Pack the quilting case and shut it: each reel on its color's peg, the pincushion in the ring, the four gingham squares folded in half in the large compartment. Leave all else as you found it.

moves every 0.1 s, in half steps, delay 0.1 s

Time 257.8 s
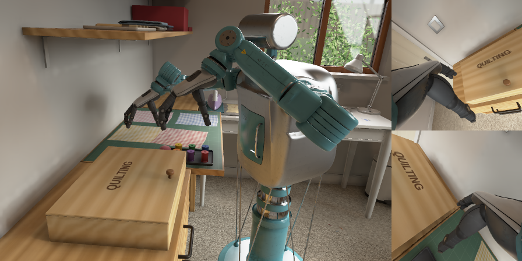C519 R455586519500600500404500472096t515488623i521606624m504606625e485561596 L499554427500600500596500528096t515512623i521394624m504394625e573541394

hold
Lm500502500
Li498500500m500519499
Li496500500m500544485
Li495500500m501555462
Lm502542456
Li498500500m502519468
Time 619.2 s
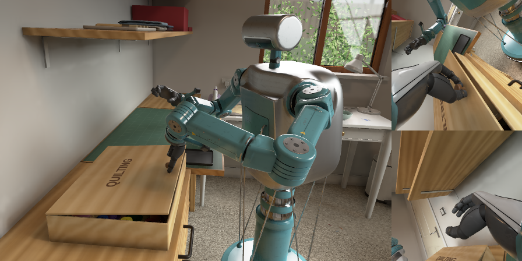C519 R473562536494500400414449505037t515520624i524572625m506573625e541597635 L487599455469595503495501400002t520467625i522444626m507455563e560566400

L503514501
L503512501
L503510501
L503508501
L500508500
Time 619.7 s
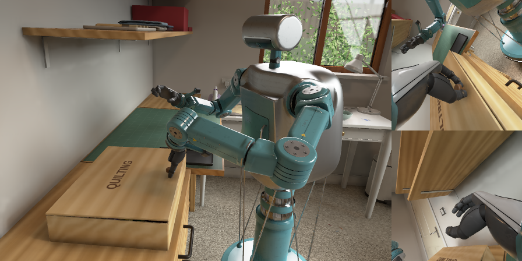C519 R473562536494500400414449505037t515520624i524572625m506573625e541597635 L487603455469595502495501400002t520467625i522444625m507455563e561567400

L500506500
hold
L500502500
hold
Lt498477492i497518492
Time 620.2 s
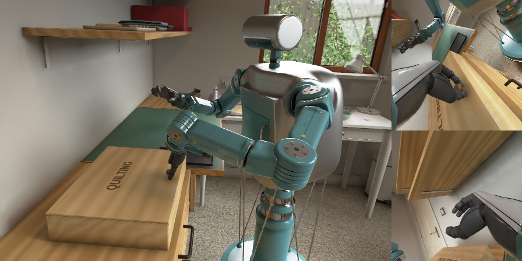C519 R473562536494500400414449505037t515520624i524572625m506573625e541597635 L487605455469595502494501400002t520467625i522444625m507455563e561568401

hold
L498498501498500501500t500483495i499514494
Lt503495499i503506498
Lt504501500i505501500
Lt502502500i503500500
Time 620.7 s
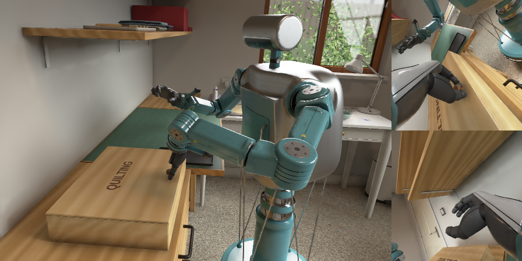C519 R473562536494500400414449505037t515520624i524572625m506573625e541597635 L488605455469595501494499400003t519467625i519443625m507455563e561568400

Lt501502500i502499500
Lt500502500i501498500
Lt498505499i499493500m500501503
Lt496510499i498486500m500501506
Lt496514499i496480499
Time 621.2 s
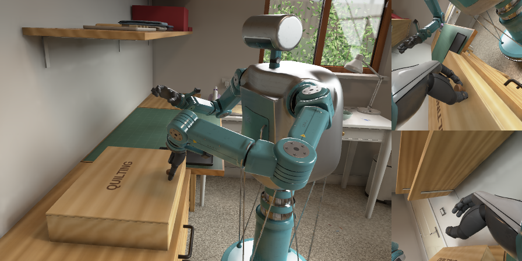C519 R473562536494500400414449505037t515520624i524572625m506573625e541597635 L487605455469595502494500400010t520472625i521438626m507456564e561568401

Lt497516500i496481500m499500506
Lt498511500i496488500m499500506
Li497495500
Lm500500503
hold
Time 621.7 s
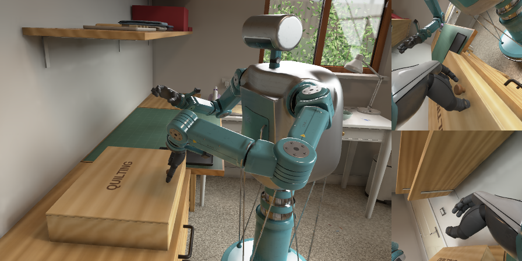C519 R473562536494500400414449505037t515520624i524572625m506573625e541597635 L487605455469595502494500400037t516489624i516417625m506457573e561568401

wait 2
L502492499t500502500i500498500
L504482500t500508500i500492500
L509470499t500511500i500489500
L511462498
L512454497
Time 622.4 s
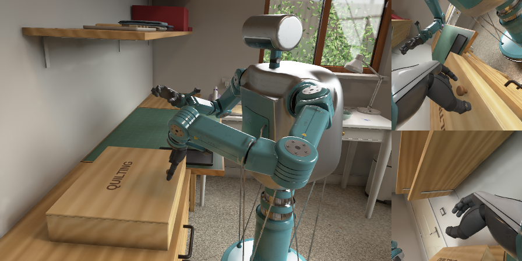C519 R473562536494500400414449505037t515520624i524572625m506573625e541597635 L488601455469595501494500400048t515496624i515410625m506457574e561566400

L514450492
L514450485e510472489
L517452481
L516452476
L514454476
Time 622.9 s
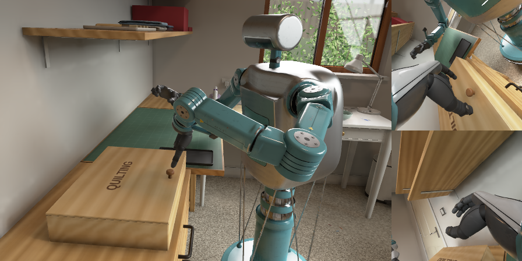C519 R473562536494500400414449505037t515520624i524572625m506573625e541596635 L492588452469595502494500400054t515501624i515406625m506457574e563560397

L513460479
L510466482
L506476487
L505486492
L502494496
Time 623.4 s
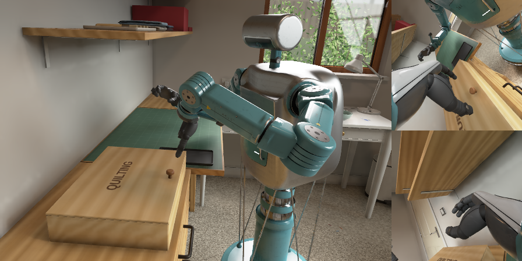C519 R473562536494500400414449505037t515520624i524572625m506573625e541596635 L495578447469595502494500400054t515501624i515406625m506457574e566556396

hold
hold
hold
hold
hold
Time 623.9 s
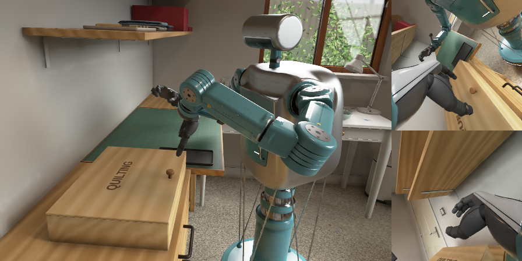C519 R473562536494500400414449505037t515520624i524572625m506573625e541596635 L496578447469595502494500400054t515501624i515406625m506457574e566556396

hold
hold
hold
hold
hold
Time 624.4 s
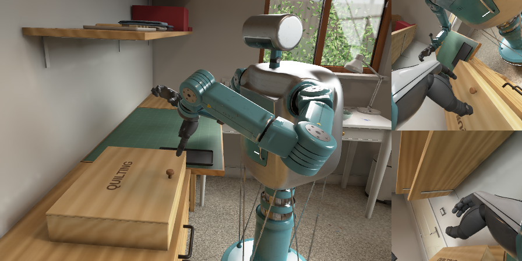C519 R473562536494500400414449505037t515520624i524572625m506573625e541596635 L496578447469595502494500400054t515501624i515406625m506457574e566556396

done
